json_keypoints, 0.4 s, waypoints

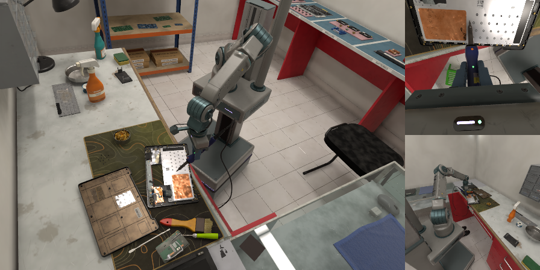R 583 253 868, -2 3 -100, -52 -86 -2, 21. Base. Camera 1114 617 1615, -59 -39 -71, -64 76 12
{"arm": {"points": [586.3, 249.1, 987.7, 593.9, 270.6, 868.2, 573.0, 235.8, 867.5]}, "base": [0.0, 0.0, 0.000]}

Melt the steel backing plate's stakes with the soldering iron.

{"arm": {"points": [518.2, 254.9, 983.6, 519.8, 267.4, 863.9, 509.5, 250.2, 863.6]}, "base": [0.1, 0.0, 0.000]}
